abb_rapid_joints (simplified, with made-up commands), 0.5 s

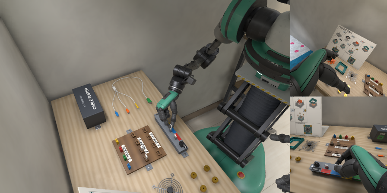R joints 1 24 -6 127 24 -65 52, 479 -147 60, 20 57 -80, 95 -32 1, 0, tips 15 40 124, 17 52 125, 6 44 64, -10 42 57, -22 42 52. L joints 21 33 6 143 36 -90 85, 471 193 283, 45 -66 -60, -81 -59 4, 96, tips 15 12 123, 21 -106 124, 4 -106 125, -13 -107 122, -28 -104 102. Torso joints 241. Base. Camera 847 171 737, -42 -55 -73, -78 63 -2
T_ROB_R: MoveAbsJ [1.0,23.7,-6.3,127.3,24.4,-64.8,52.1], v10, fine, tool0;
T_ROB_R: g_MoveTo 0.0;
T_ROB_R: Set_thumb [15.4,39.7,123.9];
T_ROB_R: Set_index [16.9,52.4,125.3];
T_ROB_R: Set_middle [6.4,44.2,64.2];
T_ROB_R: Set_ring [-10.0,42.2,57.1];
T_ROB_R: Set_little [-22.1,41.5,52.1];
T_ROB_L: MoveAbsJ [20.6,33.1,6.0,143.4,36.4,-89.7,85.0], v10, fine, tool0;
T_ROB_L: g_MoveTo 96.0;
T_ROB_L: Set_thumb [15.0,12.0,123.1];
T_ROB_L: Set_index [21.1,-105.6,124.2];
T_ROB_L: Set_middle [4.0,-106.2,125.3];
T_ROB_L: Set_ring [-12.6,-106.9,121.5];
T_ROB_L: Set_little [-28.1,-104.4,102.2];
Set_torso [241.3];
Set_base [0.0,0.0,0.0];

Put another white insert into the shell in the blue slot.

T_ROB_R: MoveAbsJ [0.4,23.5,-6.7,126.4,24.0,-63.6,51.7], v20, fine, tool0;
T_ROB_R: Set_thumb [20.3,75.2,104.0];
T_ROB_R: Set_index [23.8,17.3,102.6];
T_ROB_R: Set_middle [6.4,45.1,63.6];
T_ROB_R: Set_ring [-10.0,43.1,56.5];
T_ROB_R: Set_little [-21.0,41.5,51.0];
T_ROB_L: MoveAbsJ [20.8,33.1,5.8,143.2,36.4,-89.8,85.0], v10, fine, tool0;
Set_base [0.1,-0.1,0.0];
